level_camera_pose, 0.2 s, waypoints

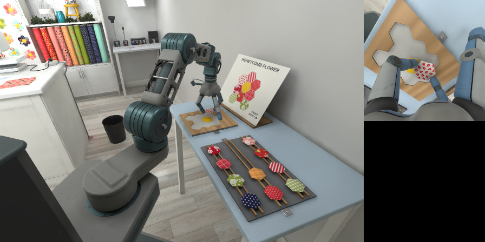R 128 479 887, -1 100 -1, 95 1 30, 48, tips 0 -33 157, 122 0 140, 0 34 157, -122 0 140. Base. Camera 526, -2 52 85, 100 4 0
R532620472499600499595501530048t500500500i500500500m500500500r500500500 B500500500

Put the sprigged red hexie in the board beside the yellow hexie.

R531624476500600500595500531045t500503500m500499499
